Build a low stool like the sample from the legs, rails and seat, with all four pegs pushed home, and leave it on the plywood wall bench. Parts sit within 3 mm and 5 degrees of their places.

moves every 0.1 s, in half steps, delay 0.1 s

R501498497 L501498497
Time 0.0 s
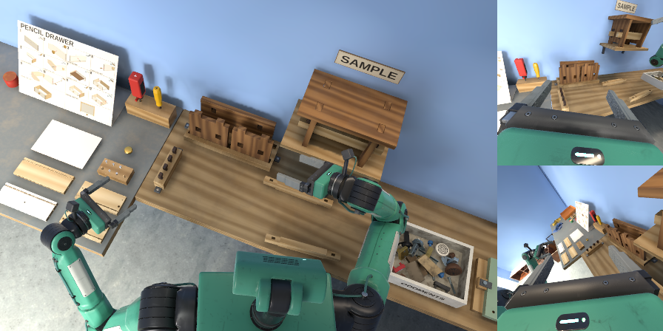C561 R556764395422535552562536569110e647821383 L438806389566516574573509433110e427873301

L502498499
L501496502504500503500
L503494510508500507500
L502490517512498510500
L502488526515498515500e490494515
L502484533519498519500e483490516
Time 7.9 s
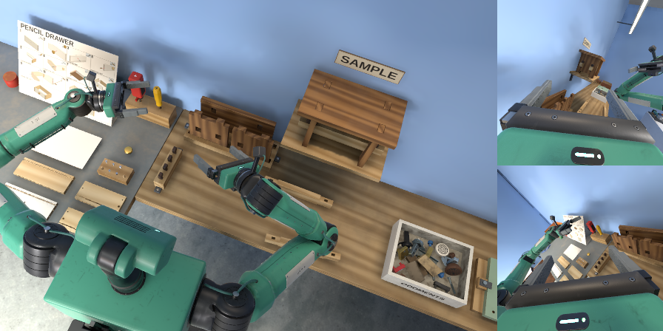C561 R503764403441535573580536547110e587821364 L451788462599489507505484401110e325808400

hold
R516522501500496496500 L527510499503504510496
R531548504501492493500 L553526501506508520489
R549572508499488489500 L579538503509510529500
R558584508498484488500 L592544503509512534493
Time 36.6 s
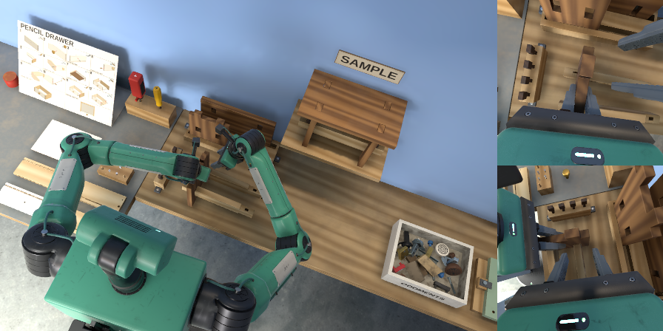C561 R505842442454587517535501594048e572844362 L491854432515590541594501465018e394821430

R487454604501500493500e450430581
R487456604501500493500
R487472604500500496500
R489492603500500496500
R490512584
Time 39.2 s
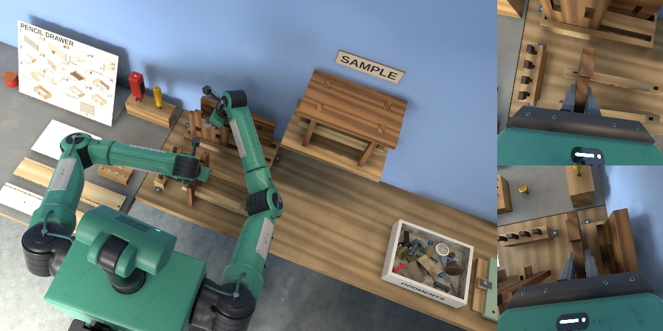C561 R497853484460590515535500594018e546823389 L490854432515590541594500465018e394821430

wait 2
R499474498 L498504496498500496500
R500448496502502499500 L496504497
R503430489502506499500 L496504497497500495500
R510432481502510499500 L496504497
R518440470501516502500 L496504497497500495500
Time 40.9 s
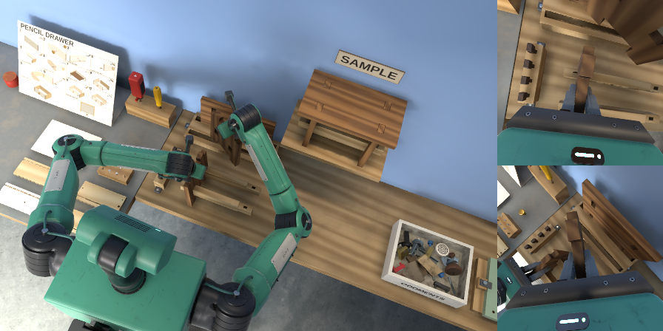C561 R513823457476590536582499557018e571826375 L488854433521590538593493465018e388822429

R550486437500538500500e569474454 L501504497
R550488437500538500500e563476453
R552492436500538500500e564470450
R552492436498540501500e560468450
R552492436498540501500e559462448
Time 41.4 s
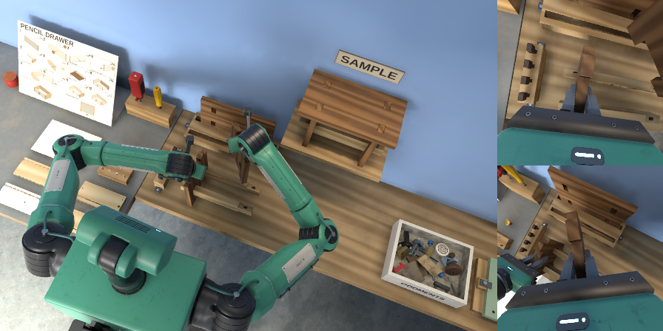C561 R527820441490590543596499526018e589819363 L488854433521590538594493465018e388822429

R553490438500538500500e553462447
R552490436500538500500e551458446
R552490436500538500500e549462442
R552494436500538500500e544458443
R551502434500538500500e540472438
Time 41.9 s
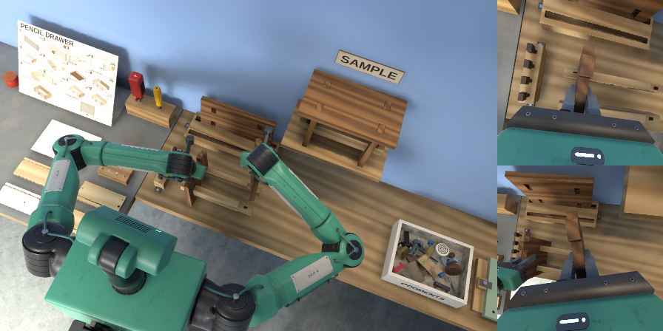C561 R541818424505590544600499491018e603809348 L489854433521590538594493465018e388822429

R548516436500536500500e536474436
R535552450500526500500e528488438
R518582466499514498500e519510447
R505596479499506498500
R499590489
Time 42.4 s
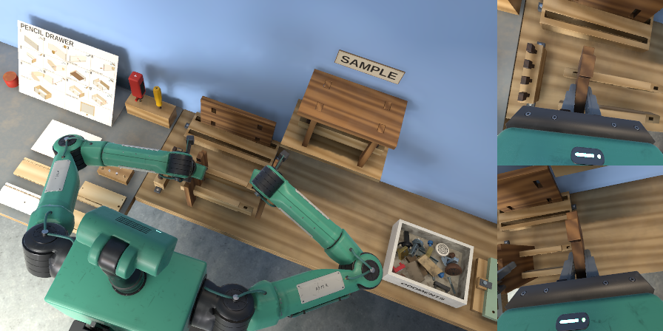C561 R551828411516589542594499465018e611805332 L489854433520590538594494465018e388822429

R497576495
R498562496
R496552497
R497546499
R497528499
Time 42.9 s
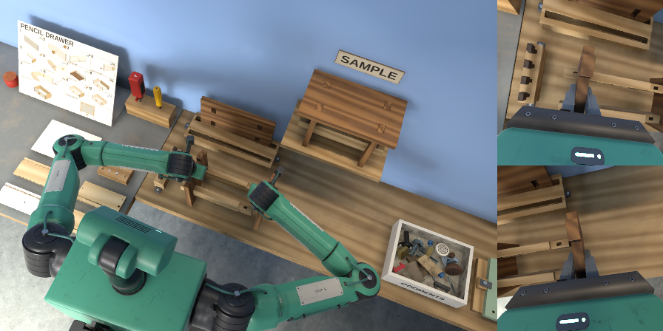C561 R552848409517589541594499465018e611813326 L489854433520590538594494465018e388822429

hold
hold
hold
hold
R486496503501500502500
R474496507499502503500
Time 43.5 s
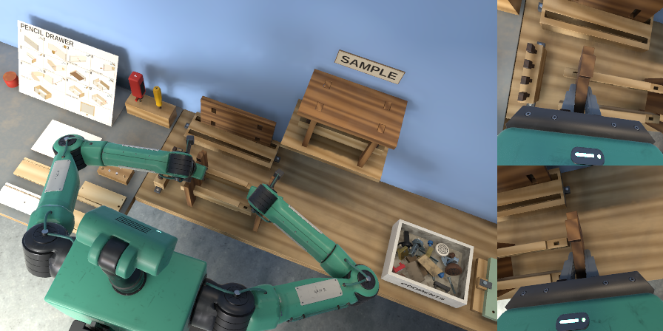C561 R552852409517589541594499465018e611814325 L489854433520590538594494465018e388822429

R469496510499502503500
R471496509
R472498508
R471498509
R465498512 L503504496500500500500
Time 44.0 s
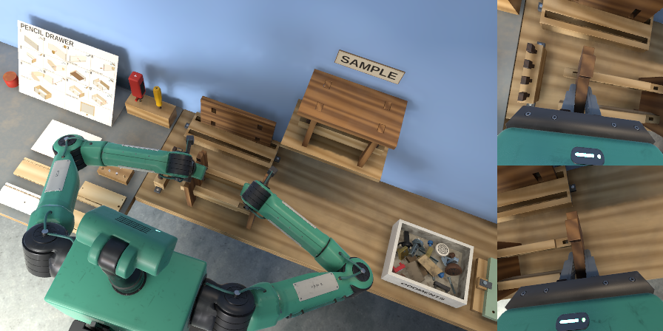C561 R545852411516590541593500464018e608817332 L488854433521590538594493465018e388822429

R461500512 L504504495499498503500
R459502513 L506504494500498504500
R463504511 L506504494500500504500
R474502507 L506504494500500504500
Re498498508 L503504494502500504500
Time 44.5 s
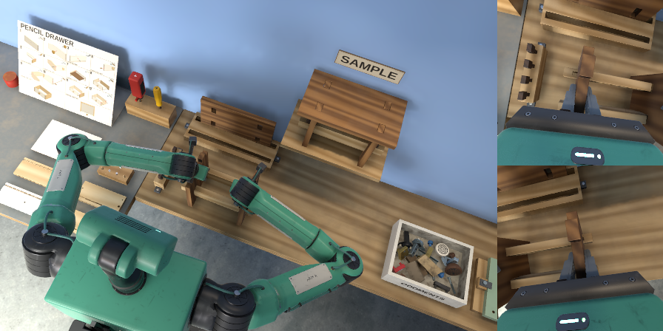C561 R536854415516590541593500464018e603821341 L490854433517590540594497466018e391822430

R497496499501500502500 L502504495
L502504495500500500500
hold
R495496498
hold
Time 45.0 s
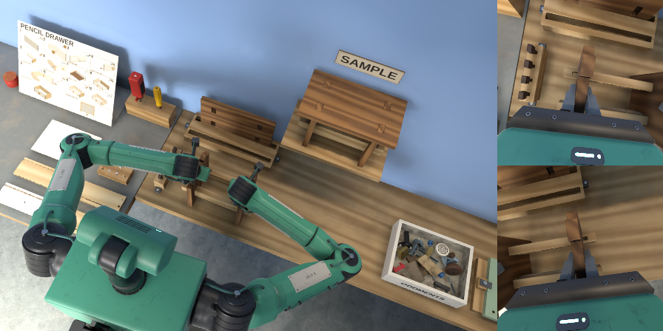C561 R535854415516590540593499464018e602820342 L490854432515590541594500466018e393821430

hold
L498506496499500498526
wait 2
L499498498
L498486492
L495464482
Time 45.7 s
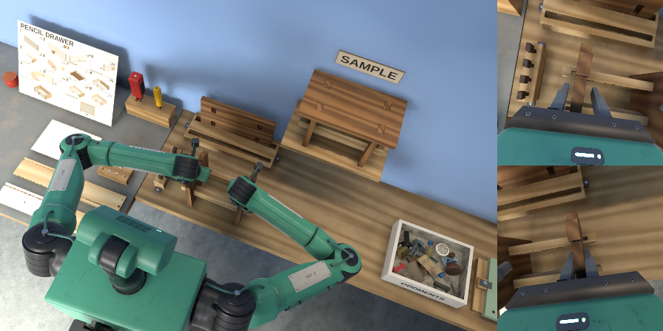C561 R535854415516590541593500464018e602821342 L490855432515590540594500466044e393822430

L490446473
L489438470e504452516
L486438474500502500500e501434520
L485438476500506500500e491422521
L482450483500512500500e476436515
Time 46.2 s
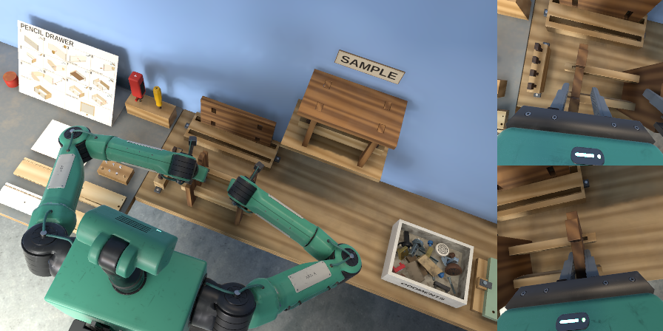C561 R535854415516590541593500464018e602820342 L488842427516590541594499465044e394813433

L478466496500520500500e464458505
L472484506500526500500e443484499
L468492512501532497500
L466498513501536497500
L466506513501538497500
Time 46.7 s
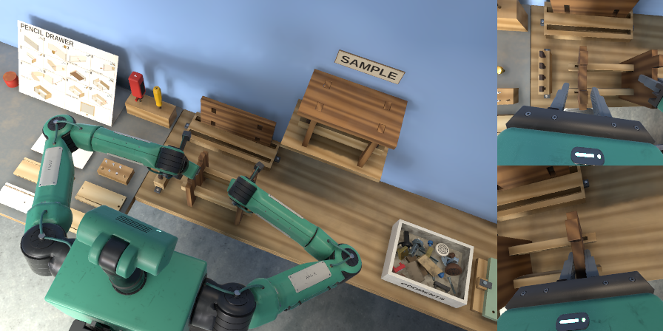C561 R535854415516590541593500464018e602820342 L483835426523590537585499448044e383803434

L468514512502538499500
L469522510502538499500
L469526510502538499497
L468528508501538497500
L469528505499538498500
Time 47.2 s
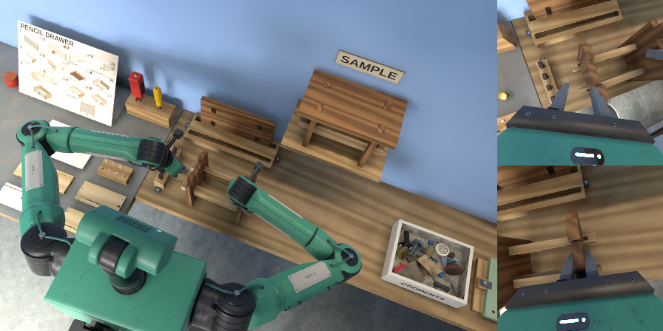C561 R535854415516590541593500464018e602821342 L475839430535589527563499422041e365805429

L470528507501538497500
L470528507502538499497
L468528508502538499500
L469528505502538499500e458500477
L469530505502538499500e464500479
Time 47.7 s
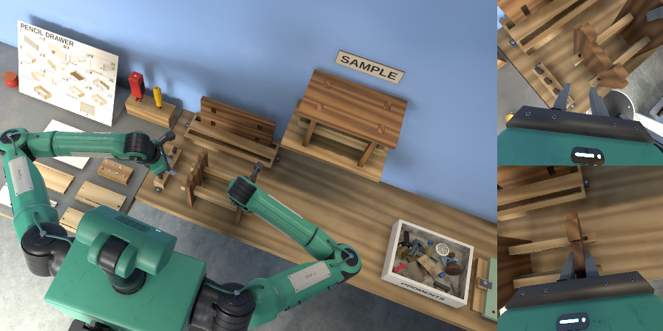C561 R535854415516590541593500464018e602821342 L467847432543589514533499405038e351807422

L469528505502538499497e469502480
L467528506502538499500e472504481
L467528506502538499500e475502484
L467530506500538500500
L469528505500538500496
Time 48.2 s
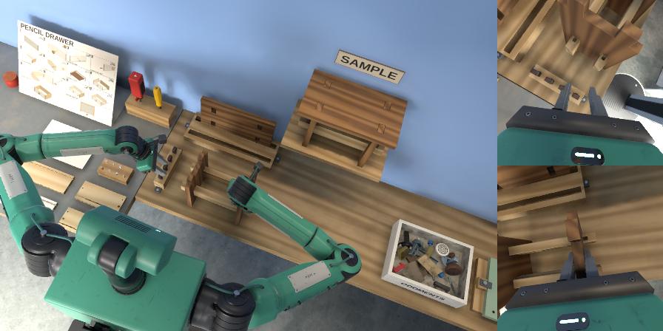C561 R535854415516590541593500464018e602821342 L459855433546589499499499400035e342807416

L469528505502536499500
L472524503502532499500
L476518501502526499500
L485510501500518500500
L493504499
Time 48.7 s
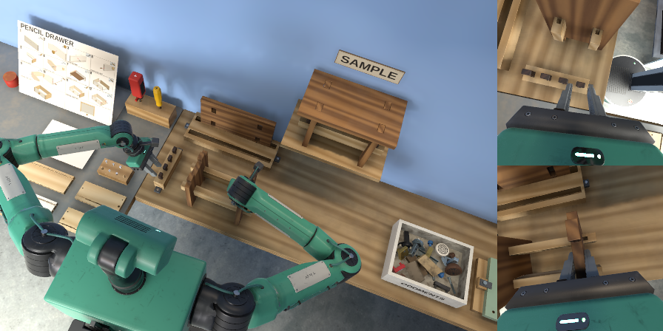C561 R535854415516590540593500464018e602821342 L452862435544588485469500405031e339808414

L499500498500502500500
hold
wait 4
L502498499
hold
L501500497
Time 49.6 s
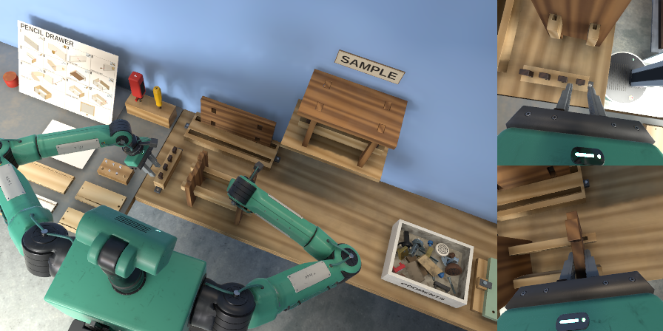C561 R535854415516590540593500464018e602821342 L451863435544588483466499406031e339809414

hold
hold
L506512494498502501500
L513526491
L514532492498502501500
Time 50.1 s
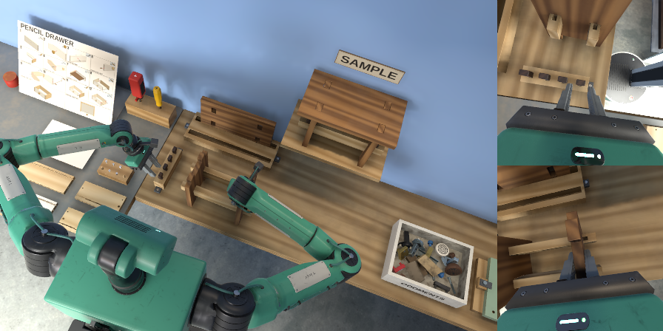C561 R535854415516590541593500464018e602821342 L452864435544588483465499406031e340809414

L509528495
L503518496
L500506496
hold
hold
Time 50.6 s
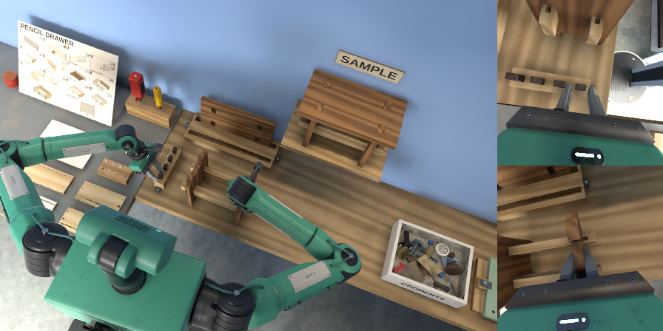C561 R535854415516590540593500464018e602821342 L454870434543588481464498407031e342812415

L499498498500500500469
hold
hold
hold
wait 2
L501474497
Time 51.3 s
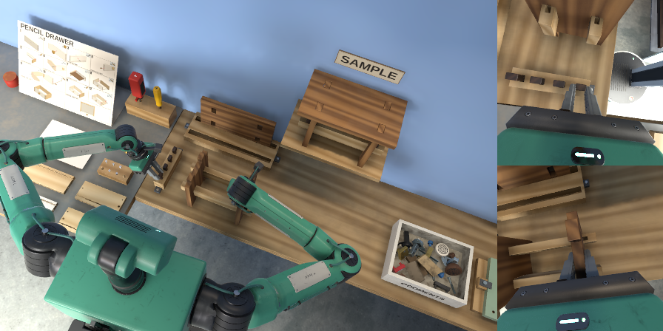C561 R535854415516590541593500464018e602821342 L454870434543588481464498407019e342812415

L501450497
L499434498
L501432497e500470509
L508434494
L518440488
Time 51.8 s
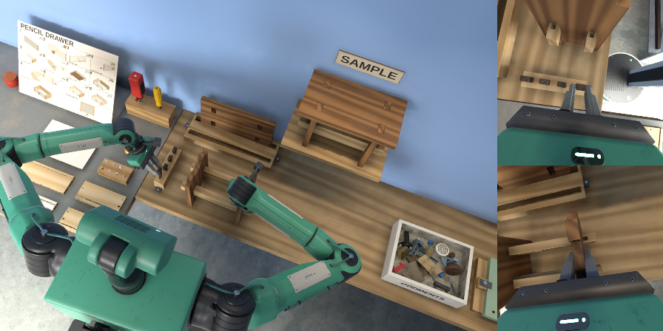C561 R535854415516590541593500464018e602821342 L454859434543588482465498407019e342808415

L540454477502498499500
L560468468
L578482463502498499500
L584490462
L575494467
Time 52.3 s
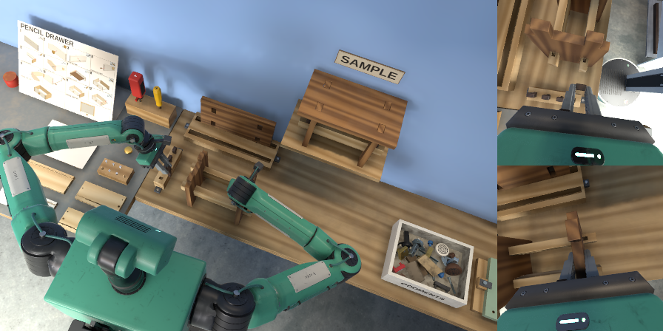C561 R535854415516590540593500464018e602821342 L465848429543589483466499406019e350805422

L557496474
L529496487
hold
L499498498
hold
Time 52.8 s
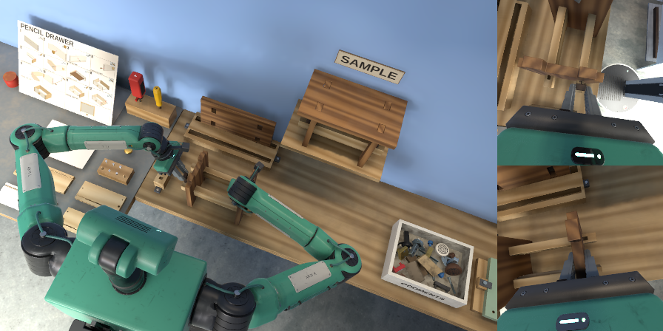C561 R535854415516590541593500464018e602821342 L478848424544589484466499406019e361807427

hold
hold
L509506491
L515514485502502499500e516504505
L514522488
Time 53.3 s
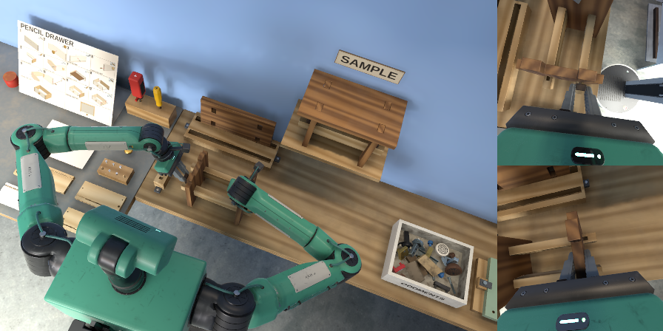C561 R535854415516590541593500464018e602821342 L479849423544588484466499406019e362807427

L505522493
L500516496
L497504499499500498500
hold
hold
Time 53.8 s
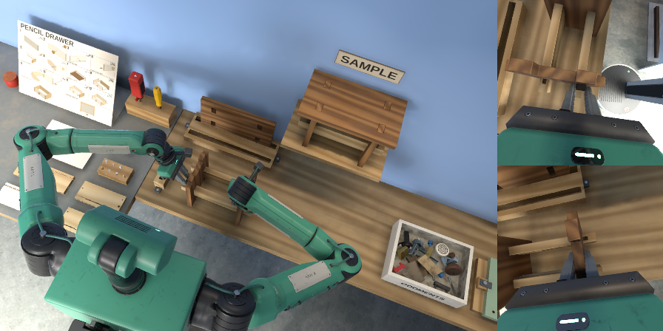C561 R535854415516590540593500464018e602820342 L480853422544588483465500406019e363809427

hold
L499510498
L499520498500500500510
L498516496
hold
L499500498
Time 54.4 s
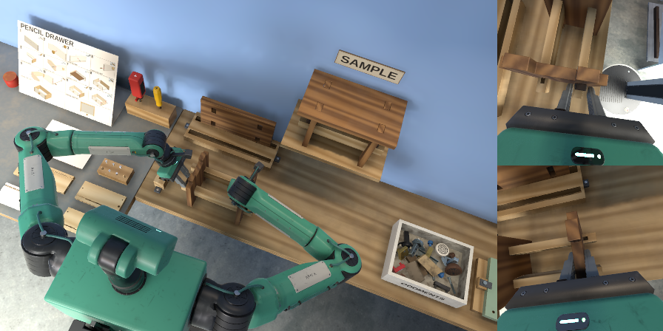C561 R535854415516590540593500464018e602820342 L480856422544588483465500406029e363810426

L499496498502500504500
L499480498506500515500
L496464497510500527500
L496464497512500535500
L496474497512500535500
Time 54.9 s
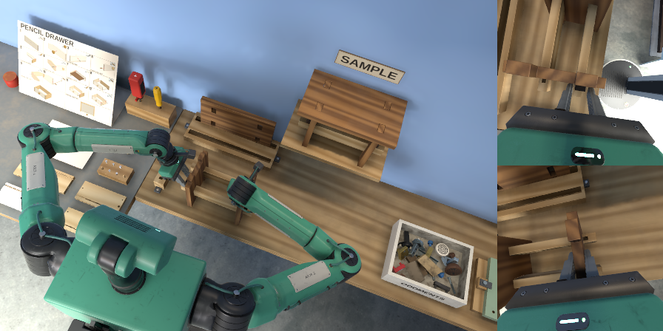C561 R535854415516590540593500464018e602820342 L480852422536592486465500406029e368806429

L497484499509500520500
L497494499504500507500
hold
L497498499500500500471
L499498498
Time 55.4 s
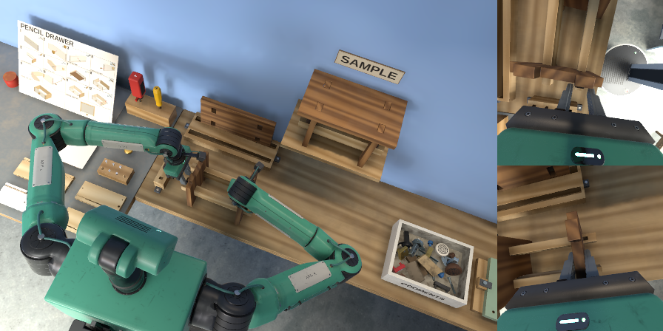C561 R535854415516590541593500464018e602820342 L479849422520598492465500406029e376800433

hold
hold
L498500496
L499512498
L501526497
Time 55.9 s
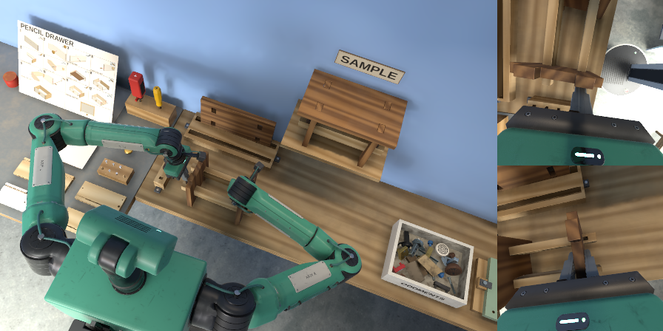C561 R535854415516590541593500464018e602820342 L480849422520598492465500406000e376800433

L501534497
L500538496
L500532496
hold
hold
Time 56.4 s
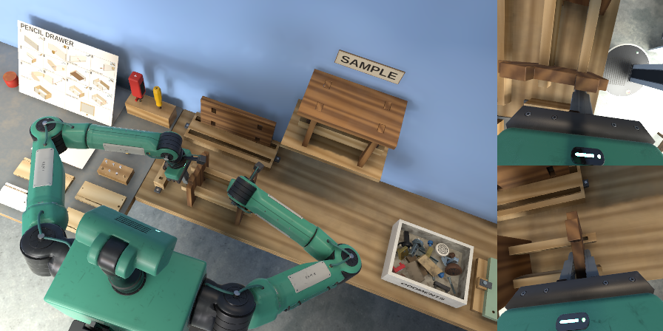C561 R535854415516590540593499464018e602820342 L480855422521598493465500406000e376803432

hold
L500518496
L500528496
L500532496
L500532496
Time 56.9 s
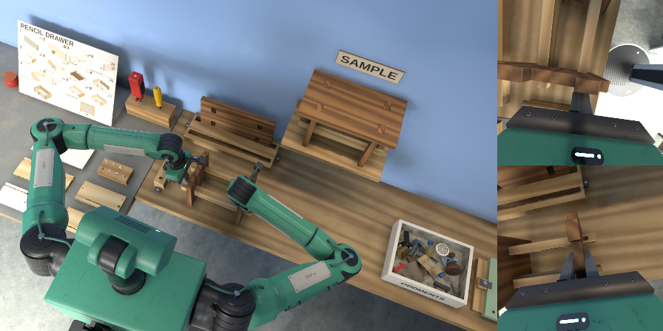C561 R535854415516590540593499464018e602820342 L480857422521598493465500406000e376804432

L500524496
hold
hold
L495496498
L488476502
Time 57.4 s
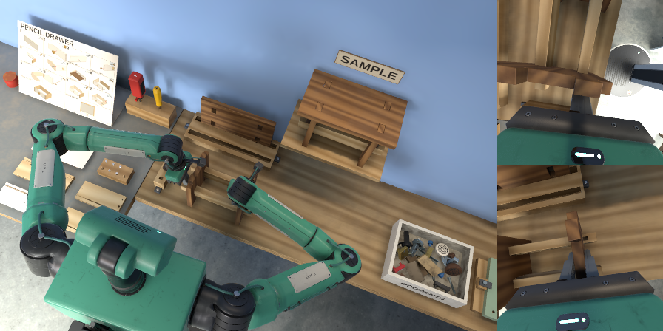C561 R535854415516590540593499464018e602820342 L480858422521597493465500406000e376805432

L479464516498500496500
L471466531498500492510e462480493
L462488547497500490508
L458508558495502487512
L452524568494502485500
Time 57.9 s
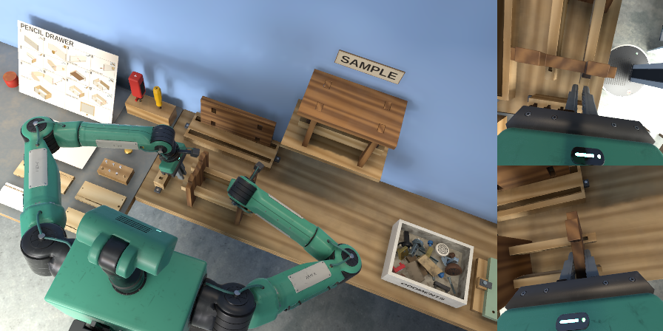C561 R535854415516590541593500464018e602821342 L475853428525596491465500406006e368802430

L450528576495500482519
L450528576495500482500
L452526571495500482516
L460522557495500487500
L471516543497500490500
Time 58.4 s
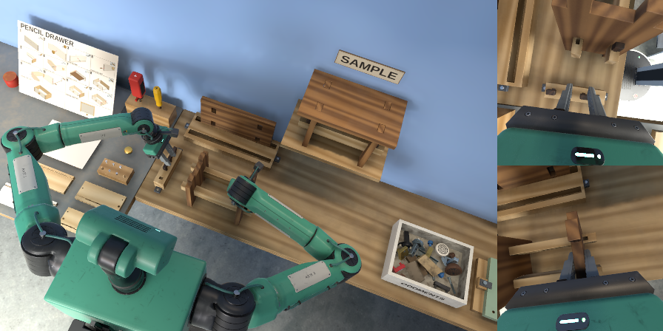C561 R535854415516590540593500464018e602820342 L463860447538591485464499407030e354807423

L485508524499500494500
hold
hold
hold
hold
